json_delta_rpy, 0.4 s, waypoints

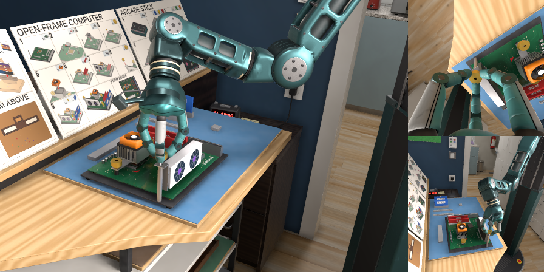R 495 107 141, 0 0 -100, -4 -100 0, 19, tips 0 -18 152, 15 9 152, -16 9 152. Base. Camera 478 946 563, -8 -91 -41, -100 5 7

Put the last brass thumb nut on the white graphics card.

{"arm": {"position": {"x": 0.2, "y": 0.1, "z": -9.6}, "rotation": {"roll": 0.0, "pitch": -0.1, "yaw": 0.0}, "grip": 0.03, "thumb": {"thumb_x": 0.0, "thumb_y": 11.8, "thumb_z": -5.1}, "index": {"index_x": -11.1, "index_y": -12.1, "index_z": -7.7}, "middle": {"middle_x": 9.5, "middle_y": -9.0, "middle_z": -5.0}}}
